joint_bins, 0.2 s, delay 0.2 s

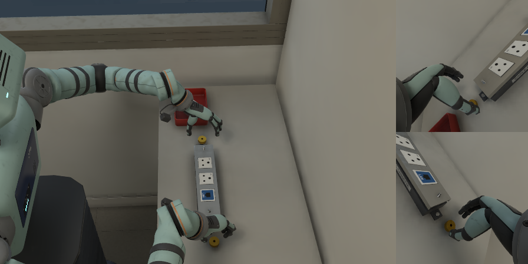R joints 78 49 -74 111 62 -77 94, 533 -62 46, 4 5 -100, 96 28 6, 40, tips 12 13 104, 17 65 105, 4 65 105. L joints 34 54 -15 117 71 -95 65, 531 265 76, 6 -5 -100, -99 10 -7, 70, tips 13 2 105, 18 -81 105, 3 -81 105. Torso joints 204. Base. Camera 445 -576 1011, 6 67 -74, 100 -8 1

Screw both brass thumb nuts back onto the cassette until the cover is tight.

129 127 127 127 129 127 126 127 128 128 128 128 128 128 128 128 128 122 125 127 124 120 137 121 225 128 128 128 128 128 128 128 128 128 128 128 128 128
